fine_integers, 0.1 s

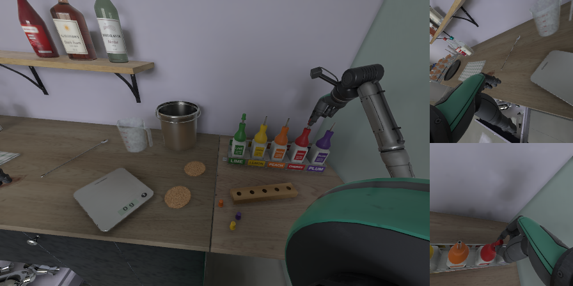R 337 -694 233, 17 6 -98, 42 -91 2, 1, tips 14 35 123, 17 57 125, 7 45 63, -10 43 56, -22 42 51. L 572 207 154, 0 0 -100, -100 0 0, 96, tips 15 12 123, 21 -106 124, 4 -106 125, -13 -107 122, -28 -104 102. Base. Head -36 29. Camera 122 -54 473, 66 -51 -56, -58 -81 6
33657,-69445,23303,-30355,-6793,-2826,114,1386,3479,12328,1697,5694,12495,683,4493,6256,-979,4302,5595,-2182,4173,5100,57192,20660,15367,22214,-22204,-39,9600,1505,1198,12309,2111,-10565,12424,402,-10619,12530,-1255,-10689,12154,-2815,-10438,10222,0,0,0,-6227,5038

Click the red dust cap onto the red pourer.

33575,-69418,23525,-30370,-6801,-2847,0,1849,6212,11150,2152,3067,11113,670,4504,6316,-989,4321,5572,-2175,4172,5055,57150,20738,15343,22210,-22200,-26,9600,1502,1196,12309,2112,-10564,12424,401,-10618,12530,-1257,-10692,12154,-2816,-10437,10223,-13,9,-3,-6218,5045
